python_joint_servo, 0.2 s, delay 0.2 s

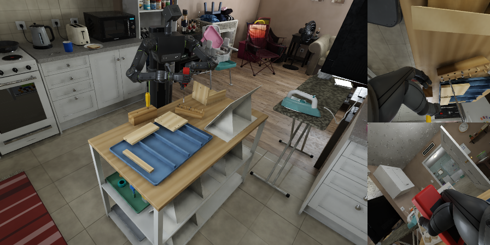R joints 43 42 -33 91 117 -27 24, 625 -137 1091, 8 100 -4, 98 -7 17, 4, tips 19 26 101, 15 48 97, 4 38 94, -11 41 97, -26 53 92. L joints 61 25 -78 114 35 -52 -117, 509 -99 955, 77 -63 -1, 23 27 94, 44, tips 13 -11 105, 20 -68 105, 5 -67 105, -9 -33 55, -18 -33 50. Torso joints 691. Base. Camera 1744 -946 1646, -67 47 -57, 53 84 7
right.servo_j([0.753, 0.736, -0.570, 1.585, 2.038, -0.471, 0.419])
right.gripper.move(0.004)
right.move_thumb(0.019, 0.026, 0.101)
right.move_index(0.015, 0.048, 0.097)
right.move_middle(0.004, 0.038, 0.094)
right.move_ring(-0.011, 0.041, 0.097)
right.move_little(-0.026, 0.053, 0.092)
left.servo_j([1.065, 0.440, -1.353, 1.988, 0.604, -0.911, -2.036])
left.gripper.move(0.044)
left.move_thumb(0.013, -0.011, 0.105)
left.move_index(0.020, -0.068, 0.105)
left.move_middle(0.005, -0.067, 0.105)
left.move_ring(-0.009, -0.033, 0.055)
left.move_little(-0.018, -0.033, 0.050)
torso.move(0.691)
base.move(0.000, 0.000, 0.000)

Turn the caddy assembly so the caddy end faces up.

right.servo_j([0.755, 0.739, -0.573, 1.587, 2.035, -0.470, 0.423])
right.gripper.move(0.000)
right.move_thumb(0.017, 0.054, 0.090)
right.move_index(0.017, 0.034, 0.091)
right.move_middle(0.007, 0.030, 0.088)
right.move_ring(-0.009, 0.032, 0.093)
right.move_little(-0.022, 0.048, 0.091)
left.servo_j([1.022, 0.449, -1.291, 1.999, 0.633, -0.937, -1.911])
left.gripper.move(0.035)
left.move_thumb(0.013, -0.016, 0.104)
left.move_index(0.020, -0.065, 0.105)
left.move_middle(0.005, -0.065, 0.105)
